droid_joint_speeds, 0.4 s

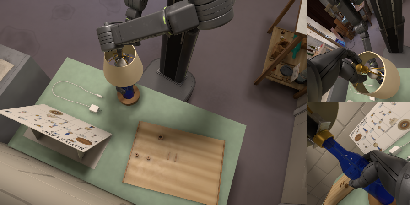R joints -3 -5 -5 55 128 -46 -56, 432 1 131, 23 97 -3, 97 -23 0, 48, tips 13 6 104, 17 67 105, 3 67 105, -11 69 102, -24 72 92. L joints 114 13 -127 91 -24 58 87, 431 -10 426, 3 5 -100, 71 71 6, 38, tips 13 -14 105, 20 -64 106, 6 -65 105, -8 -34 56, -18 -33 50. Torso joints 931. Base. Camera 789 371 1126, -33 -20 -92, -56 83 2

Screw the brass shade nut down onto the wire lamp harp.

[0.01, 0.00, 0.01, -0.03, 0.00, -0.01, -0.01, 0.58, -0.003, 0.000, 0.000, 0.000, 0.000, 0.000, 0.000, 0.000, 0.000, 0.000, 0.000, 0.000, -0.001, 0.004, -0.002, 0.64, -0.46, -0.50, 0.47, -0.26, -1.02, 2.32, 0.53, 0.000, 0.000, 0.000, 0.000, 0.000, 0.000, 0.000, 0.000, 0.000, 0.000, 0.000, 0.000, 0.000, 0.000, 0.000, 0.000, 0.000, 0.000, 0.000]
